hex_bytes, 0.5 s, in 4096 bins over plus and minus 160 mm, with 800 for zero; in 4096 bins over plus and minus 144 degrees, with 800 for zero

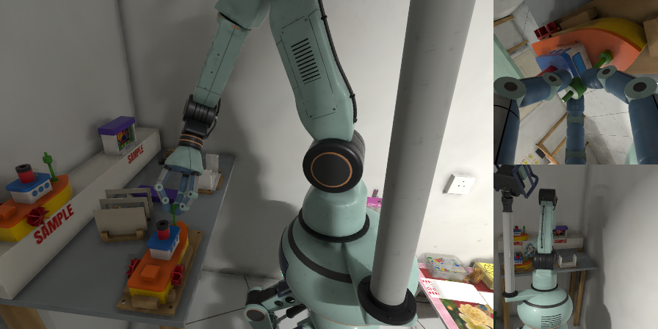R -156 378 483, -17 77 -62, 85 44 31, 13, tips 0 -13 145, 13 7 145, -14 8 146. Base. Camera 495, 2 46 89, 100 -5 0

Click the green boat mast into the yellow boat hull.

81D81B830800800800FF07F38387DE7C47DE7C784D7E07BA800800800
